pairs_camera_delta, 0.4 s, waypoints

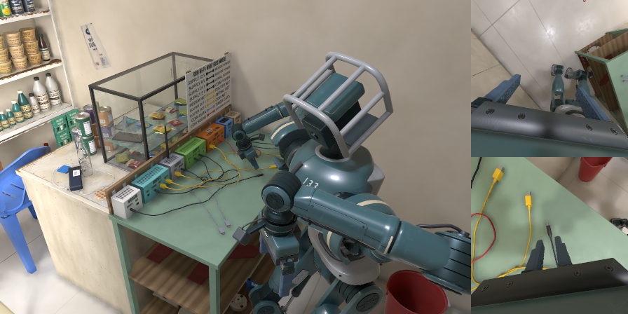R 91 37 1727, 38 69 62, 37 49 -78, 23. L 83 240 796, -2 85 53, -27 -52 81, 110. Base. Camera 1800, 2 -85 -53

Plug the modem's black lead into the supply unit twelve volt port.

R: position x=+22 y=+38 z=+35 rotation rx=+0.4 ry=-0.2 rz=-0.3 | L: position x=+0 y=+0 z=+0 | base forward=+0 left=+0 turn_left=+0.0
